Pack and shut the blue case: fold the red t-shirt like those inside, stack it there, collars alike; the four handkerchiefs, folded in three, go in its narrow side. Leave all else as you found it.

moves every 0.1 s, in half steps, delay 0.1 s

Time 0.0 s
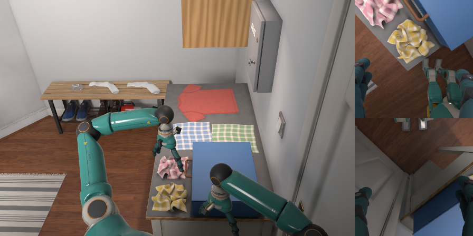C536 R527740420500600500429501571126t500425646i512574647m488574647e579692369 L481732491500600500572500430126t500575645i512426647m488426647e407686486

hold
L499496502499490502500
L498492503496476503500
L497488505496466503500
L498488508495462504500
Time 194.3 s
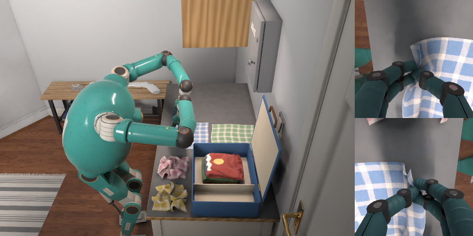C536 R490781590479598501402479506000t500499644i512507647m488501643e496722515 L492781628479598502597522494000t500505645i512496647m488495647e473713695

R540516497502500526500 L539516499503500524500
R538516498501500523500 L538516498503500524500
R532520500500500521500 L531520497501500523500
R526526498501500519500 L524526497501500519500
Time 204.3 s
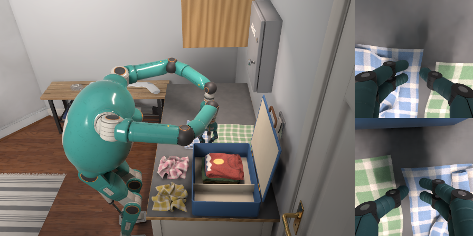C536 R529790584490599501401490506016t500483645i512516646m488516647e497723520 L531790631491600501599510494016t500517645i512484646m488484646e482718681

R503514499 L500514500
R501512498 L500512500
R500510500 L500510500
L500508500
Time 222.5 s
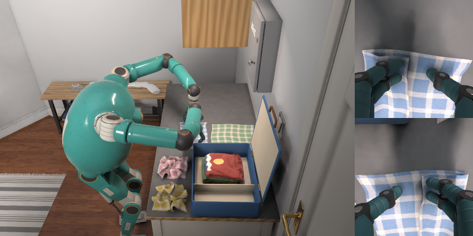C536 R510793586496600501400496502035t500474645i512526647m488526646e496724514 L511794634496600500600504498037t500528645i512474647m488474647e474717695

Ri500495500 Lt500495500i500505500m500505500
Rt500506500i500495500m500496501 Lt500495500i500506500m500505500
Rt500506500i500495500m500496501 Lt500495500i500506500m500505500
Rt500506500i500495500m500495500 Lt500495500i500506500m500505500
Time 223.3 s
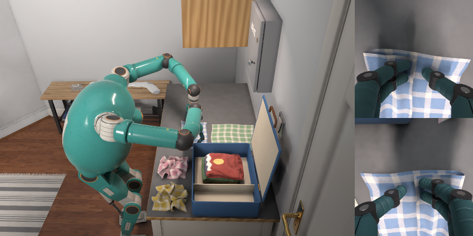C536 R511793586496600501400496502017t500481647i512515647m488516647e496724514 L511794633496600500600504498017t500520646i512486647m488485647e474717695

Rt500507499i500494500m500494500 Lt500494500i500506500m500505500
Rt500506500i500494500m500494500 Lt500493500i500506500m500505500
Rt500506500i500494500m500494500 Lt500493499i500506499m500505499
Rt500507499i500494499m500493499 Lt500493499i500506499m500506500
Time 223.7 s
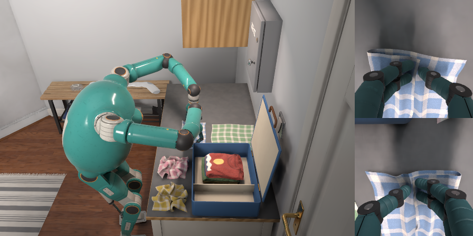C536 R510793586496600501400496502005t500487646i512509647m488510647e496724514 L511794633496600500600504498006t500515646i512493647m488491647e474717695

Rt500508499i500493499m500493499 Lt500493499i500506499m500505500
Rt500503499m500492499 Lt500498499m500505500
Rt500510496i500493497m500492497 Lt500496499i500503499m500503499
Rt500524487i500482491m500481490 Lt500488495i500509496m500509496
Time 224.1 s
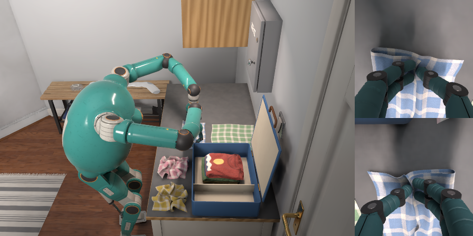C536 R510793586496600501400496502001t500488647i512505648m488507648e496724514 L511794633496600500600504498001t500513647i512495648m488494648e474717695

Rt500535478i500474485m500473484 Lt500480491i500515493m500514493
Rt500537476i500472483m500472483 Lt500475487i500519490m500517491
Rt500536476
hold
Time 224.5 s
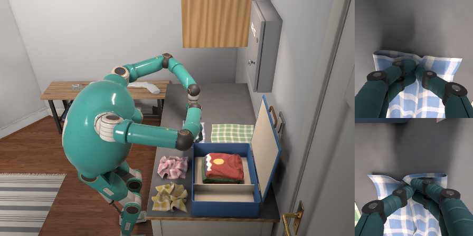C536 R510793586496600501400496502000t500493646i512503647m488504647e496724514 L511793633496600500600504498000t500509646i512496647m488496646e474717695

hold
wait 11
R501498498498500499500 L502500501
R501494498 L502496501501500498500
R501490498499500497500 L502492501502500497500
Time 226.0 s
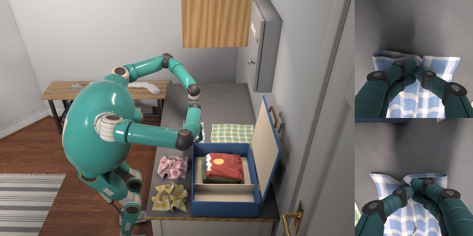C536 R510793586496600501400496502000t500493645i512503647m488504646e496724514 L511793633496600500600504498000t500509646i512496647m488497646e474717695

R500486500500500496500e500482500 L500486500500500496500
R498472499499502497500 L499472502
R498458499498504499500 L499458502501502498500
R499454497498504499500 L499454502501504498500
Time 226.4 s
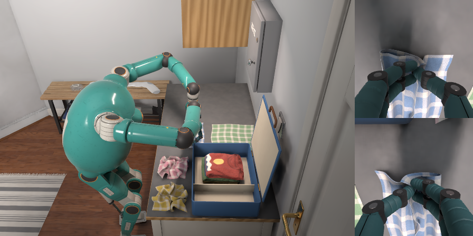C536 R510789586498600501400498502000t500493645i512503646m488504646e496721514 L511790633498600500600502498000t500508645i512497647m488498646e473715695

R501452498 L501452503
R498452499500504500500 L499452502500502500500
R498450499501504498500 L499452502500502500500
R499452497 L501454503501504498500
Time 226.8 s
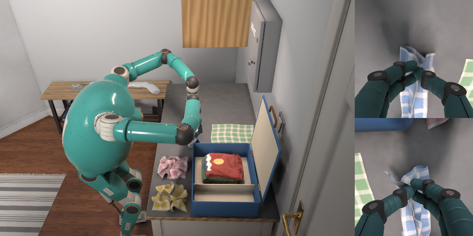C536 R510779586499600500400499504000t500493645i512503646m488504646e496716513 L511779633499600500600501496000t500508645i512497647m488498646e472710696

R501456498498504499500 L502456501
R498474499 L500472500
hold
R500500500500500500500
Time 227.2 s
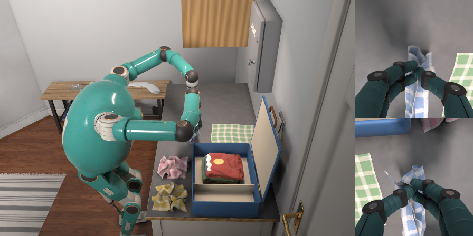C536 R510770586500600500400500506000t500493645i512503646m488504646e496711513 L511771633500600500600500494000t500508645i512497647m488498646e471706696

hold
R501500498
hold
hold
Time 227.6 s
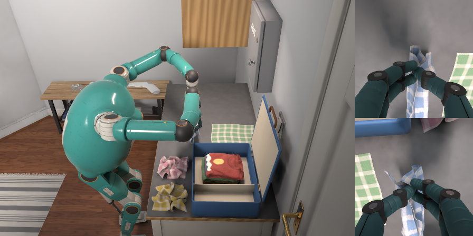C536 R510770586500600500400500506000t500493645i512503646m488504646e496711513 L511771633500600500600500494000t500508645i512497647m488498646e471706697

hold
hold
hold
hold
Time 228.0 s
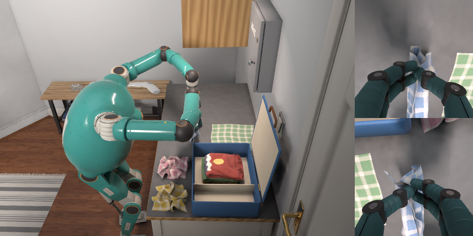C536 R510770586500600500400500506000t500493645i512503646m488504646e496711513 L511771633500600500600500494000t500508645i512497647m488498646e471706696

R497468498500506500500 L513470498503508499500
R492436498502512501500 L525436496504514500500
R493420496503516499500e494452494 L527420492507516499500e512458470
R496424495500516500500e493452496 L524422490507516499500e512458470
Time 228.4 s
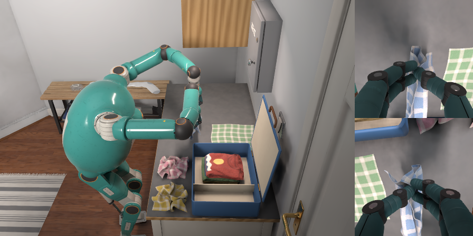C536 R509762586500600501401500512000t500493645i512503646m488504646e496708512 L514762632500600502599500487000t500508645i512497647m488498646e472703694

R497422496500516500500 L524422490507514499500
R497430498502516501500t500532478 L520430493505514498500
R498454499 L512456495
L505486498503504499500
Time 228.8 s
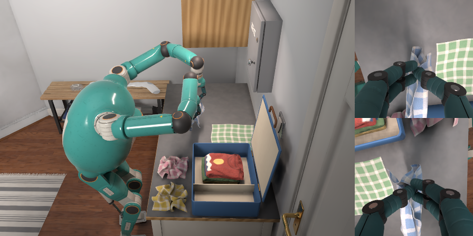C536 R508746585500600502403500523000t500493645i512503646m488504646e494699512 L519746630502600506597500477000t500508645i512497647m488498646e475695688

L502500501
hold
hold
hold
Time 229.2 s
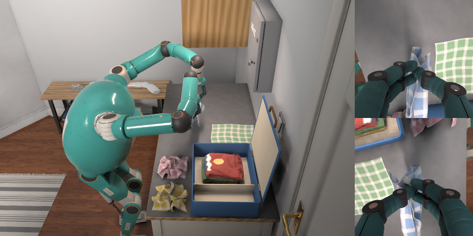C536 R508745585500600502403500523000t500493645i512503646m488504646e494698512 L519746630502600507597500476000t500508645i512497647m488498646e475694687

hold
B500499499
B501497492
B503494480
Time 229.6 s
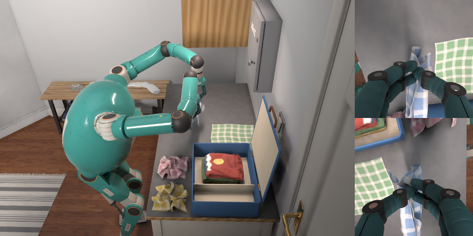C536 R508745585500600502403500523000t500493645i512503646m488504646e494698512 L519746630502600507597500476000t500508645i512497647m488498646e475694687

L501500498 B505491466
B507488454
B509484444
B510482435
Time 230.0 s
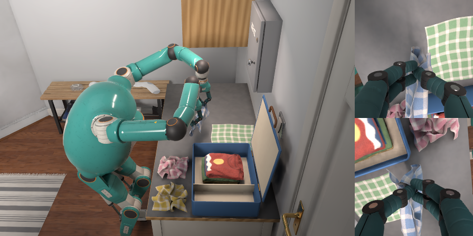C536 R510745568500600502406500534000t500493645i512503646m488504646e489698499 L526746612502600507594500465000t500508645i512497647m488498646e486694676

B510480429
B510479425
B511478424
B511479426
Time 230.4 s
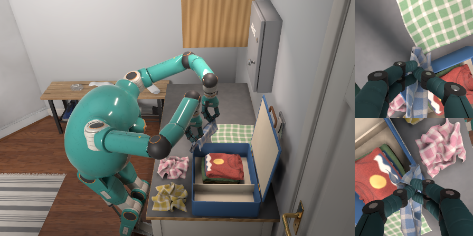C536 R508745535501600502415500553000t500493645i512503646m488503646e474698474 L533746574504600506584500446000t500508645i512497647m488498646e507694647

B510481431
B509483437
B508485445
B506488456
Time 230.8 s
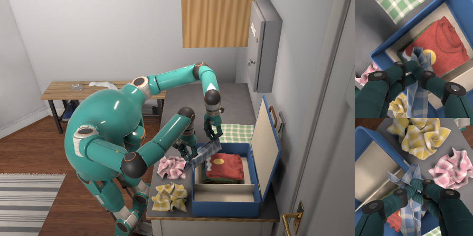C536 R500745505501600502428500569000t500494645i512503646m488503646e453698451 L532746538505600506572500430000t500508645i512498647m488498646e522694614

B504491468
B503495482
hold
hold
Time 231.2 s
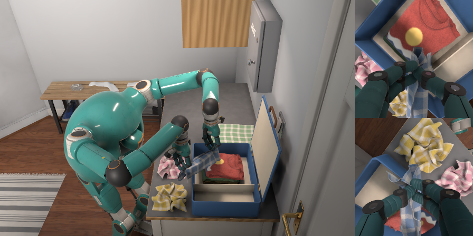C536 R495745494501600502434500575000t500494645i512503646m488503646e441698442 L529746524506600505565500424000t500508645i512498647m488498646e526694596

hold
hold
hold
hold
